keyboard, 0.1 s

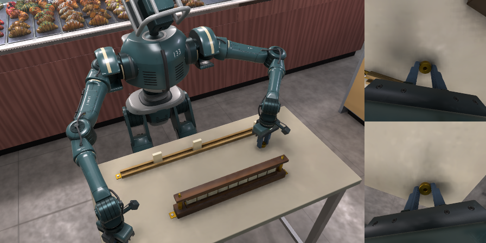R -237 969 467, 0 100 0, 87 0 -50, 29. L 322 969 907, 0 100 0, -84 0 -54, 29. Base. Camera 1834, -2 67 74, 100 3 0

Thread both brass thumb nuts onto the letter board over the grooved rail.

R> r1 x13 L> r2 x13
